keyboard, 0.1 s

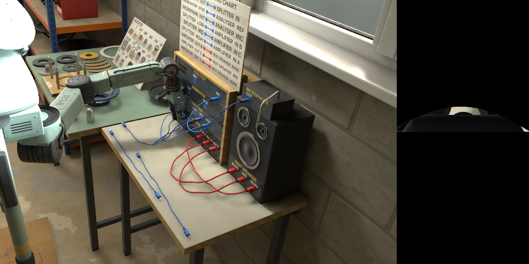R -32 885 1563, 18 98 11, 51 0 -86, 11. Base. Camera 954, 4 52 85, 100 -7 0

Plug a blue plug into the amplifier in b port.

> z10
